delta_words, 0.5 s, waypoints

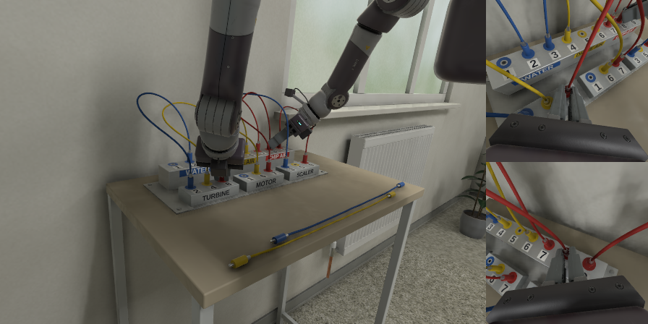R 106 210 886, -68 71 19, 28 1 96, 11. L -34 231 643, 1 71 70, 100 1 -2, 11. Base. Camera 284, 2 30 95, 100 -6 0

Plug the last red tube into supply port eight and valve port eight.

R left 1 tipaway 0 open 15 L left 1 up 1 away 1 tipaway 0 open 15 B500500500
